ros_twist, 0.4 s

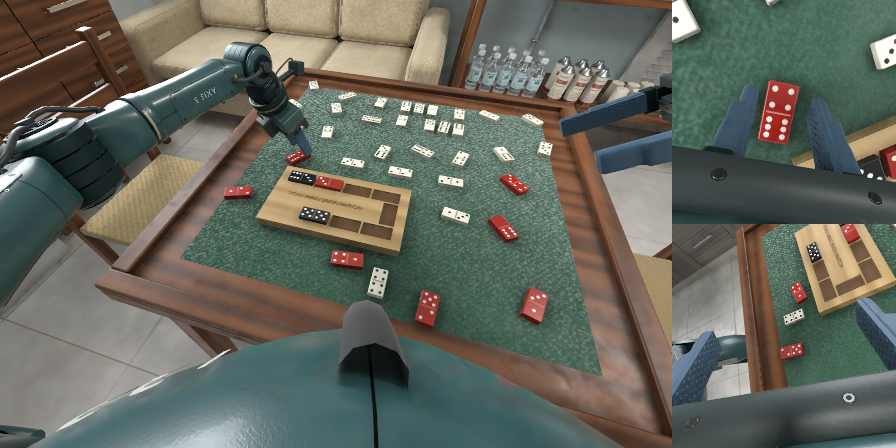R 390 -229 263, 6 85 -52, 92 -25 -29, 110. L 666 136 38, 26 -28 -92, -71 -70 1, 41. Base. Head 5 50. Camera 106 7 444, 64 6 -77, 9 -100 0

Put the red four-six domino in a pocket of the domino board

right_twist: {linear: {x: 0.000, y: 0.000, z: 0.000}, angular: {x: 0.00, y: 0.00, z: 0.00}}
right_gripper: {position: 0.110}
left_twist: {linear: {x: -0.001, y: 0.001, z: -0.003}, angular: {x: -0.01, y: -0.01, z: -0.04}}
left_gripper: {position: 0.041}
cmd_vel: {linear: {x: 0.000, y: 0.000}, angular: {z: 0.000}}
head: {pan: 0.00, tilt: 0.00}
